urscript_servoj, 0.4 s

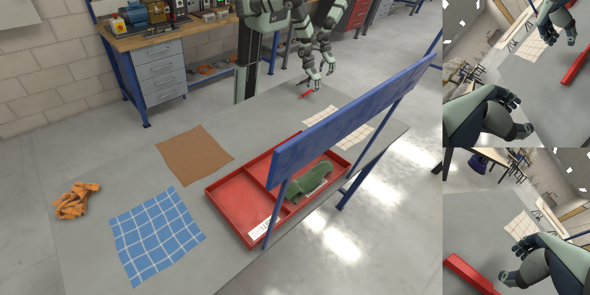R joints 111 -6 34 103 37 27 14, 504 -33 74, 1 2 -100, 100 2 2, 41, tips 13 13 104, 18 66 105, 3 66 106, -10 66 102. L joints 115 24 30 127 29 44 -7, 439 152 87, 1 -7 -100, -100 2 -1, 40, tips 13 -13 104, 18 -66 105, 3 -66 105, -11 -66 102. Torso joints 838. Base. Camera 1158 -1106 770, -58 39 -72, 57 82 -1
servoj([1.9452, -0.1035, 0.5910, 1.7956, 0.6466, 0.4743, 0.2385]) # right
rq_move(126) # right
set_thumb([0.013, 0.013, 0.104]) # right
set_index([0.018, 0.066, 0.105]) # right
set_middle([0.003, 0.066, 0.106]) # right
set_ring([-0.010, 0.066, 0.102]) # right
servoj([1.9998, 0.4232, 0.5195, 2.2169, 0.5079, 0.7738, -0.1198]) # left
rq_move(128) # left
set_thumb([0.013, -0.013, 0.104]) # left
set_index([0.018, -0.066, 0.105]) # left
set_middle([0.003, -0.066, 0.105]) # left
set_ring([-0.011, -0.066, 0.102]) # left
set_torso([0.838])
set_base([0.000, 0.000, 0.0000])

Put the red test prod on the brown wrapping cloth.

servoj([1.9353, -0.1504, 0.6106, 1.8527, 0.6998, 0.5161, 0.2989]) # right
set_index([0.018, 0.066, 0.106]) # right
servoj([1.9812, 0.4146, 0.4922, 2.3355, 0.5612, 0.8995, -0.0170]) # left
set_middle([0.004, -0.066, 0.105]) # left
set_base([0.000, 0.000, -0.0001])
